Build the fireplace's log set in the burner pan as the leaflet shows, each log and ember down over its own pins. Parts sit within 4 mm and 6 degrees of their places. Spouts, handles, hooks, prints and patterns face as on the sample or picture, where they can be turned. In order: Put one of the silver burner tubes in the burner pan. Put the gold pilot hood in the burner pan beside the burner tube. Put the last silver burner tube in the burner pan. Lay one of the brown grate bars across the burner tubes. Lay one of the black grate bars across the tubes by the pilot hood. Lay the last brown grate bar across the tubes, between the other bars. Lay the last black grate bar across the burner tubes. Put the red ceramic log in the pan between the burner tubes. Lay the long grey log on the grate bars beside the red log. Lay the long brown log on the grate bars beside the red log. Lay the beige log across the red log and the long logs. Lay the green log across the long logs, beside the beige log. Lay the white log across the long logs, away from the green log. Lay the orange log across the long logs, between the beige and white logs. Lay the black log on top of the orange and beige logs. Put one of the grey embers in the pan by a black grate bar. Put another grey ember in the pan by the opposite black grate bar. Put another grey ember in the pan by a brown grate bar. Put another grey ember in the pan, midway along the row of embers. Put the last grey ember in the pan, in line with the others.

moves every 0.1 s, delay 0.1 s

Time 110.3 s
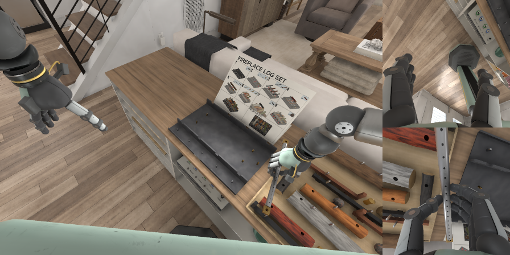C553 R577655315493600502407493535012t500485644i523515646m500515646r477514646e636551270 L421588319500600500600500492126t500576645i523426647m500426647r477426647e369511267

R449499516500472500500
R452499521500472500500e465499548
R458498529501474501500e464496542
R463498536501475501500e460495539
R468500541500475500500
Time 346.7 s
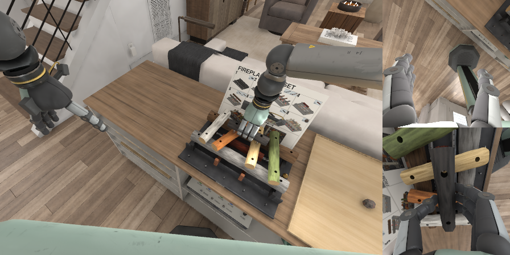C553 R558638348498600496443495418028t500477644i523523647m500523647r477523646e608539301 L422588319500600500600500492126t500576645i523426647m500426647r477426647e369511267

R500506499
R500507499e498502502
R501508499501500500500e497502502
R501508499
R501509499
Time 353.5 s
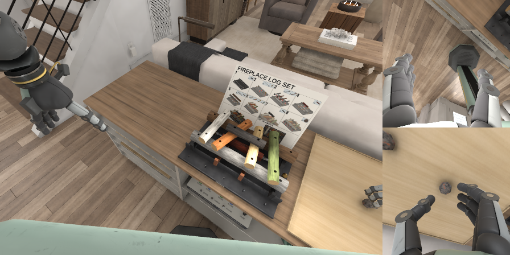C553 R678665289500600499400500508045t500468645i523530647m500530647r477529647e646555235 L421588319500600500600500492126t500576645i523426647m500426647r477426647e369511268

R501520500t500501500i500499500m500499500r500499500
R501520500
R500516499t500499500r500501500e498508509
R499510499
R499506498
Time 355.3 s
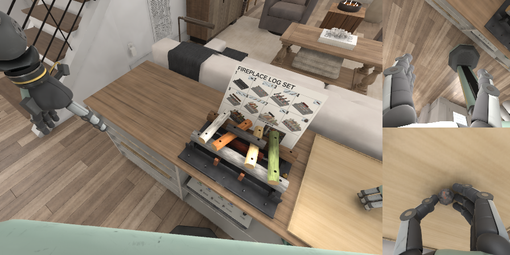C553 R678676289500600499400500508029t500477645i523521646m500523647r477520647e645558240 L421588319500600500600500492126t500576645i523426647m500426647r477426647e369511268

Rt500509497i500497499
Ri500497500m500490498
Ri500498500m500489497
Rr500499500
Rm500488497
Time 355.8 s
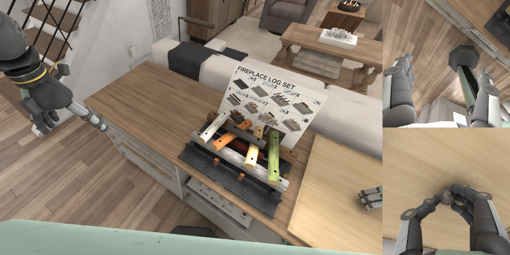C553 R678676289500600499400500508027t500480644i523517645m500525647r477515645e645558240 L421588319500600500600500492126t500576645i523426647m500426647r477426647e369511268

R499496499
R498492500
R493487501
R487483502500502500500
R478479505500504501500
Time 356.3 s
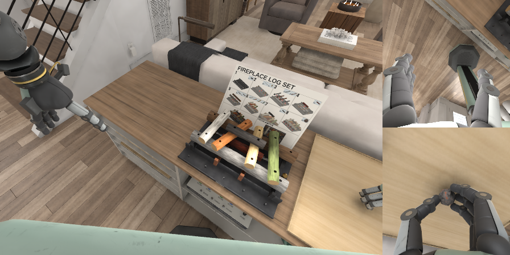C553 R675670290500600499400500510027t500480644i523517645m500524647r477515645e645556237 L421588319500600500600500492126t500576645i523426647m500426647r477426647e369511268

R470476508500505501500
R461476511501506501500
R455478512501506502500
R450478514500507502500
R450478514500508502500
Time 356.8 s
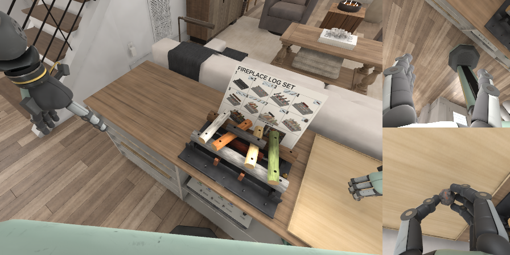C553 R652659297497600500402497522027t500480644i523517645m500524647r477515645e646554231 L421588319500600500600500492126t500576645i523426647m500426647r477426647e369511268

R449479515501507502500
R449479514501506502500
R449478514500505502500
R450478514500504501500
R450478514500502501500
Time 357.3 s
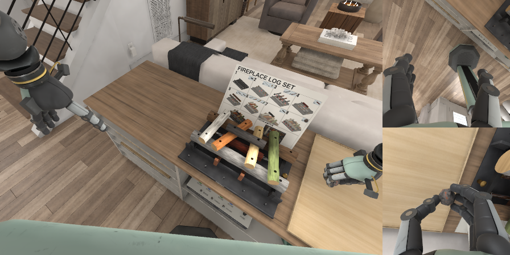C553 R625647305496600502405495531027t500480644i523517645m500524647r477515645e646553235 L421588319500600500600500492126t500576645i523426647m500426647r477426647e369511268

R449478514500501501500e498493528 Le500500500
R449479514
R450480514
R449484514
R448487514500501501500e488488542
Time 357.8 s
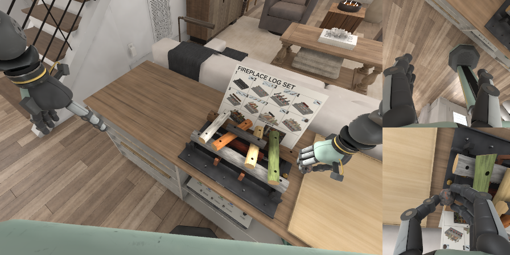C553 R600638312495600502405495531027t500480644i523517645m500524647r477515645e643549253 L421588319500600500600500492126t500576645i523426647m500426647r477426647e369511268

R447491515e484481546
R448493515e479479548
R446496515e473483550
R445498515e470487549
R446498515e464485548
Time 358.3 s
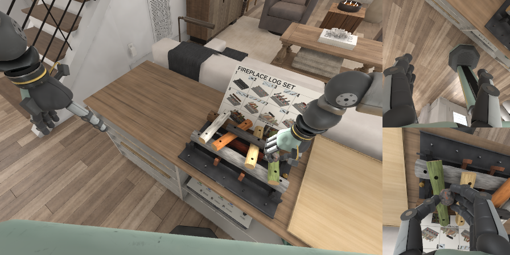C553 R571635321495600502406495532027t500480644i523517645m500524647r477515645e631540279 L421588319500600500600500492126t500576645i523426647m500426647r477426647e369511268

R447498515t500506499m500487496r500499500e463489544
R447498515e461494541
R447498514500501501500e460498537
R447499515e455498535
R446499515e454500532
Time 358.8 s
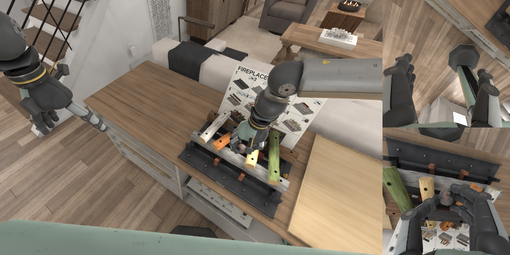C553 R539635330495600502406495533027t500479645i523517645m500524647r477514645e609536300 L422588319500600500600500492126t500576645i523426647m500426647r477426647e369511267

R446498515
R447498515
R448499515
R449500514
R454503512e453502513
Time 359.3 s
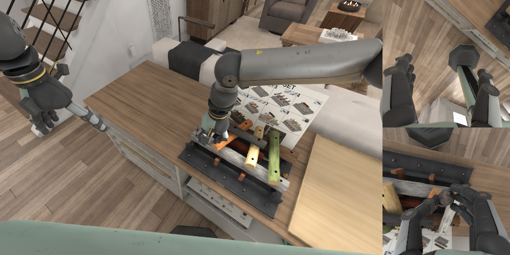C553 R513634338495600502406495533027t500479645i523517645m500524647r477514645e582538313 L422588319500600500600500492126t500576645i523426647m500426647r477426647e370511267

R462506510
R471511509
R480517506
R490522503
R496526500
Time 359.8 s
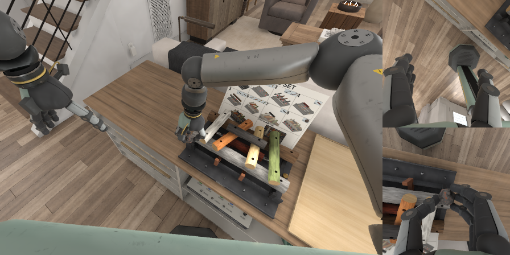C553 R498642343495600502406495533027t500479645i523517645m500524647r477514645e567543317 L422588319500600500600500492126t500576645i523426647m500426647r477426647e370511267

R500527499
R501529499500501500500
R501529499
R501529499
R501527499
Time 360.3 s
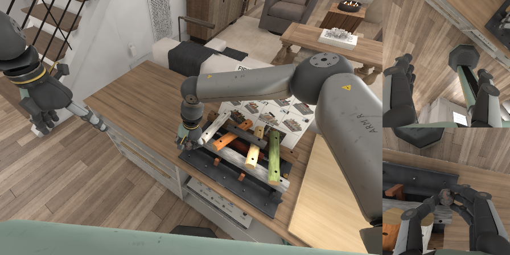C553 R498660343495600502406495534027t500479645i523517645m500524647r477514645e564553317 L422588319500600500600500492126t500576645i523426647m500426647r477426647e370511267

R501525499
R501520499
R501516499
R501510500
R501506499
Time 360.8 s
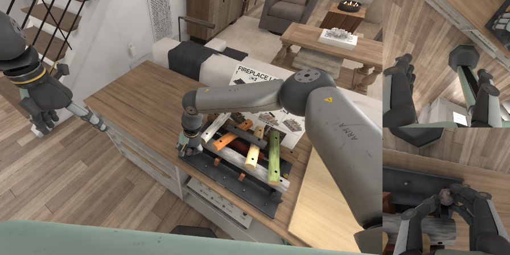C553 R498669343495600502406495534027t500479645i523517645m500524647r477514645e562560317 L422588319500600500600500492126t500576645i523426647m500426647r477426647e370511267

hold
hold
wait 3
R502499499
hold
hold
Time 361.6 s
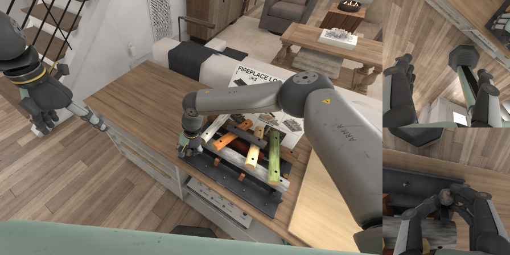C553 R498670343495600502406495534027t500479645i523517645m500524647r477514645e562561317 L422588319500600500600500492126t500576645i523426647m500426647r477426647e370511267

hold
R501500499
R501501498
R501504498501500501500
R502506499
R502507499
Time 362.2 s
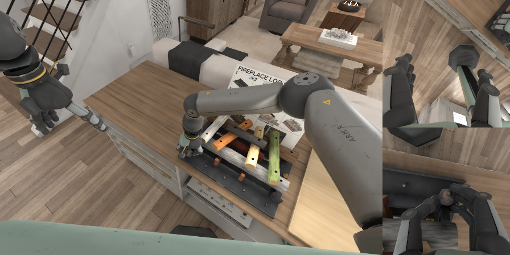C553 R499672343494600503406493534027t500479645i523517645m500524647r477514645e563562317 L422588319500600500600500492126t500576645i523426647m500426647r477426647e370511267

R501508499
R500509498
R501508499
R501506499
R501504499
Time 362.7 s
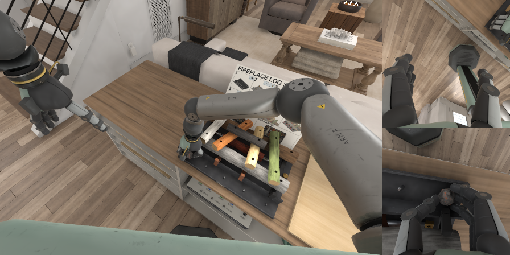C553 R499676343494600503406494534027t500479645i523517645m500524647r477514645e562565316 L422588319500600500600500492126t500576645i523426647m500426647r477426647e370511267

hold
hold
hold
Rt500504499i500499500m500494499
Rt500499500i500500501m500499500
Ri500501500m500501500r500501500
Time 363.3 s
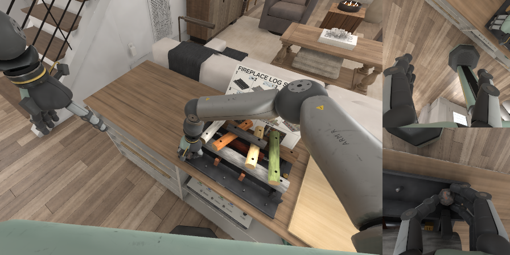C553 R499677343494600503406493534029t500478645i523516645m500524647r477514645e562566316 L422588319500600500600500492126t500576645i523426647m500426647r477426647e370511267

Rt500499500
R501500499t500499500i500502500m500501500r500502500
Rt500499500i500503500r500502500
Rt500495500i500507501m500505500r500506501
Rt500492500i500513501m500507499r500512501
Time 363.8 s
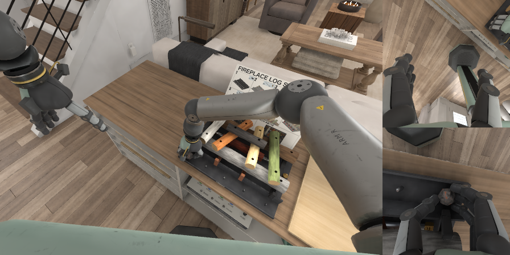C553 R499677343494600503406493534033t500476645i523519645m500527647r477517645e562566316 L422588319500600500600500492126t500576645i523426647m500426647r477426647e370511267

Ri500515501r500512501
Ri500514501m500502500
Ri500510501m500499500
Rm500498500
R500497499m500498500
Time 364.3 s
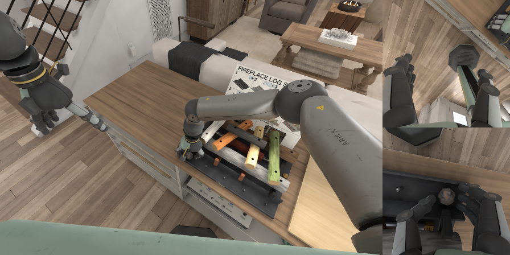C553 R499677343494600503406493534044t500469645i523535646m500531646r477529646e562566316 L422588319500600500600500492126t500576645i523426647m500426647r477426647e370511267

R501493499i500502501
R501486499i500496500r500501500
R501477499i500494500
R500467499
R501459499e506475502
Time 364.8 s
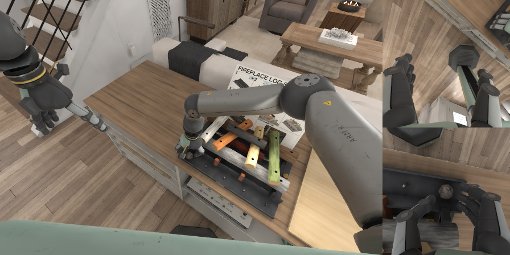C553 R499665343494600503406493534043t500469645i523531647m500530647r477529646e564560317 L422588319500600500600500492126t500576645i523426647m500426647r477426647e370511267

R504456498i500498500e508472502
R508459496e512473500
R516461493
R525465489
R535472486500501500500
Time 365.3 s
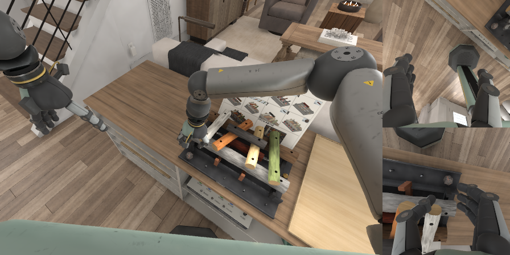C553 R505646340494600503406493534043t500469645i523530647m500530647r477529646e575546316 L422588319500600500600500492126t500576645i523426647m500426647r477426647e370511267

R542477484500502500500
R547482481
R550487480499501500500e547490481
R551493480499502500500e546493478
R551497480500502500500e547496474
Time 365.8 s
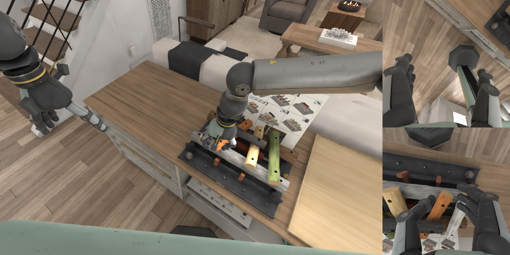C553 R530637331494600503407493537043t500469645i523530647m500530647r477529646e600540307 L422588319500600500600500492126t500576645i523426647m500426647r477426647e369511267

R553500479500502500500
R554501479
R553501479500501500500
R553501479500502500500
R553500480e538502455
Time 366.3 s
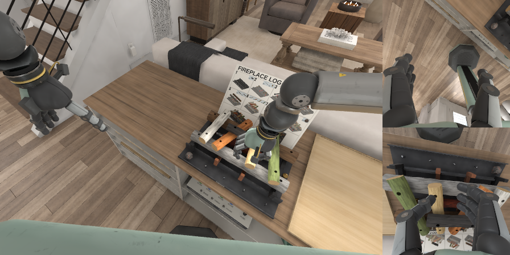C553 R561638319493600504409492540043t500469645i523530647m500530647r477529646e625542286 L421588319500600500600500492126t500576645i523426647m500426647r477426647e369511267

R553500479499502500500e533502453
R553501480500503500500e531506449
R553501481500503500500
R553502484500504500500
R554503488500507500500
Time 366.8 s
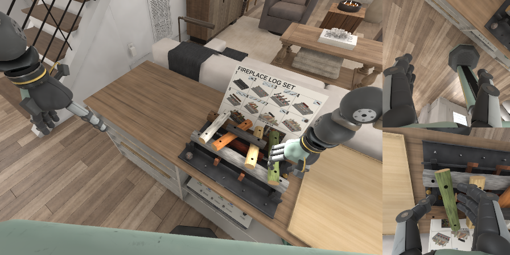C553 R587639310492600504411491544043t500469645i523530647m500530647r477529646e642546258 L421588319500600500600500492126t500576645i523426647m500426647r477426647e369511268

R555505492500510500500
R555508497501513500500
R554510500501514501500
R555512502501515501500
R555512502501515501500
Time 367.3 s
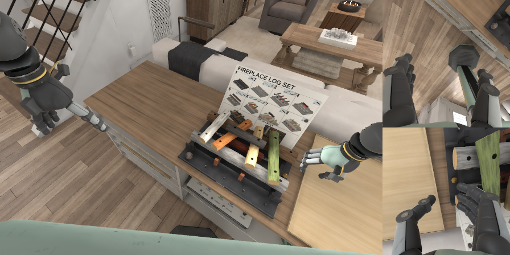C553 R616644309491599507424489564043t500469645i523530647m500530647r477529646e646552238 L421588319500600500600500492126t500576645i523426647m500426647r477426647e369511268

R555513501501515500500
R554512502502515500500
R554512502502515500500
R554512502502515500500
R553512501501515501500
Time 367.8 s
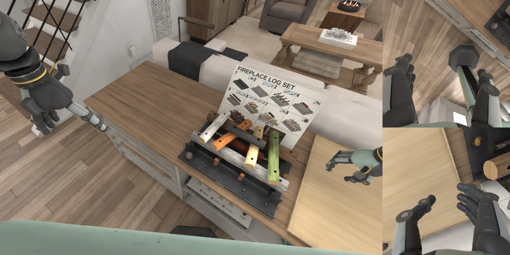C553 R649652310492599512447486584043t500469645i523530647m500530647r477529646e646553233 L421588319500600500600500492126t500576645i523426647m500426647r477426647e369511268

R554512501501515501500
R553511502502515500500
R553511502502515500500e499500519
R551511501502514500500e498501523
R547511502502513499500
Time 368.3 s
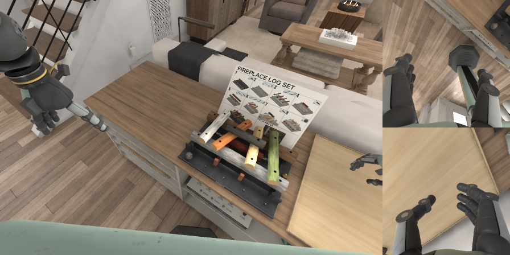C553 R678658312494599516472483595043t500469645i523530647m500530647r477529646e645554242 L421588319500600500600500492126t500576645i523426647m500426647r477426647e369511268

R538511500501511499500
R526508500501508499500
R515506500
R506503499500502500500
R502500499
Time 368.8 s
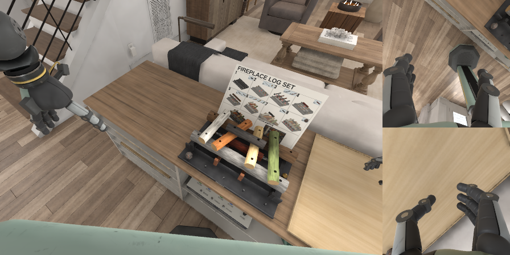C553 R689662312496598517482482597043t500469645i523530647m500530647r477529646e643557251 L421588319500600500600500492126t500576645i523426647m500426647r477426647e369511268

hold
hold
hold
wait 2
R497498500
hold
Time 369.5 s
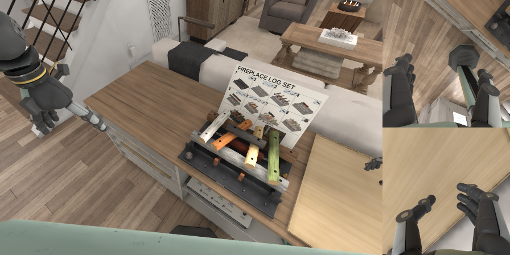C553 R689662312496598517482483597043t500469645i523530647m500530647r477529646e643557251 L421588319500600500600500492126t500576645i523426647m500426647r477426647e369511268

R498499499
hold
hold
hold
B498497501
B493491503
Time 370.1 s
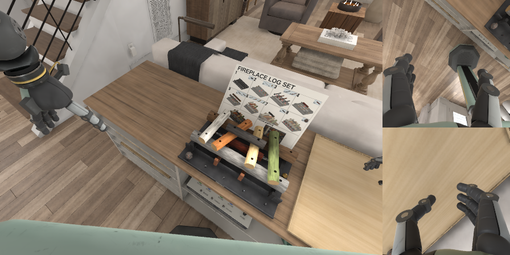C553 R689662312496598517482483597043t500469645i523530647m500530647r477529646e644557251 L421588319500600500600500492126t500576645i523426647m500426647r477426647e369511267

B488483506
B484476508
B480470510
B475465512
B472460514
